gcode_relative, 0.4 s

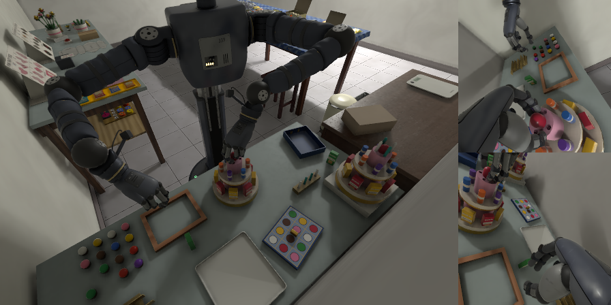R 541 -350 194, 0 0 -100, 61 79 0, 24, tips 15 27 125, 24 67 125, 6 66 125, -10 40 66, -22 39 59. L 463 -67 197, -1 1 -100, -48 88 1, 33, tips 15 -22 124, 24 -71 125, 6 -71 125, -10 -41 66, -21 -40 59. Base. Camera 936 -235 740, -66 21 -73, 35 94 -5

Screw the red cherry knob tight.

T1 G91 G1 X0.0 Y0.0 Z0.0 A0.0 B0.0 C0.0 S24.3
T2 G91 G1 X0.7 Y-1.6 Z0.1 A0.0 B-0.1 C38.1 S34.0
